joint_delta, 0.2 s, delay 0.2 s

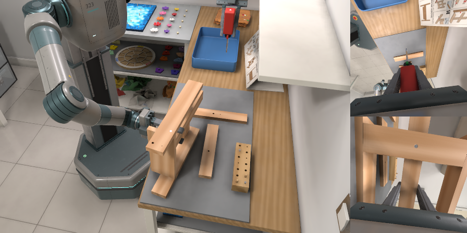R joints 82 25 -142 113 -39 -89 -135, 661 -97 949, 94 33 0, 0 0 100, 50. L joints 93 79 -80 119 -74 73 158, 525 361 1139, 26 -42 -87, 87 49 3, 42. Torso joints 771. Base. Camera 1176 -662 1818, -49 51 -71, 73 68 -1

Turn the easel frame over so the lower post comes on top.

R500500500501499498499490 L460643501491502481414490 B500500500
